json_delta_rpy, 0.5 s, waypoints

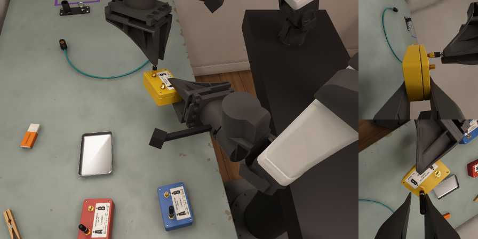R 411 -105 181, 12 23 -97, 43 86 26, 22. L 385 -71 127, 43 -89 -14, -13 -22 97, 27. Camera 381 296 559, -2 -56 -83, -100 2 1

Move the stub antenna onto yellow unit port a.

{"right": {"position": {"x": 0.0, "y": 4.5, "z": 5.0}, "rotation": {"roll": 0.9, "pitch": 13.6, "yaw": -51.3}}, "left": {"position": {"x": 0.1, "y": 0.0, "z": 0.0}, "grip": 0.23}}
